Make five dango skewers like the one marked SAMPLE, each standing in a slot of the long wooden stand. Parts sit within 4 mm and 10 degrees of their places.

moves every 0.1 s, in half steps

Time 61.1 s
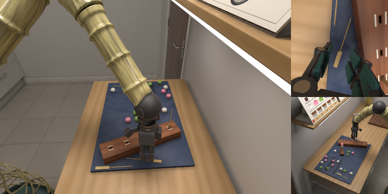C537 R502644354500600500511500599040e431502402

R500500500
hold
hold
R495504503499500498488
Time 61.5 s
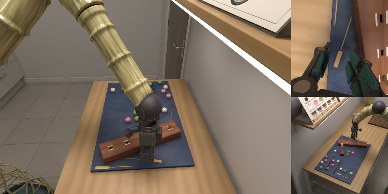C537 R502644354500600500511500599040e431502402

R496516506e505508506
R498534505e514516502
R497542504e522518494
R496536502e520514490
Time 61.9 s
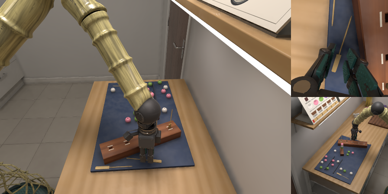C537 R501651355500600499511501599028e434505402

R498524501e514510491
R498514501e508506494
R498508501e505502497
Re502500499
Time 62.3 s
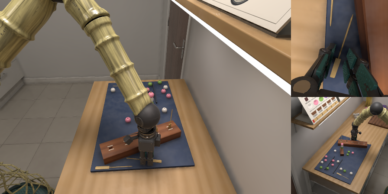C537 R501655355500600500511500599028e436507401

hold
R498500501500500500472
hold
hold
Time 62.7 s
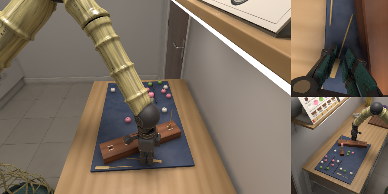C537 R501655355500600500511500599012e436507401

hold
hold
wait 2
R499500498
R501500497
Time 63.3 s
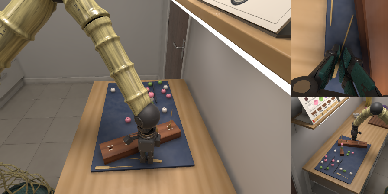C537 R501655355500600500511500599010e436507401

R502502499
hold
hold
R498486501
R498468501
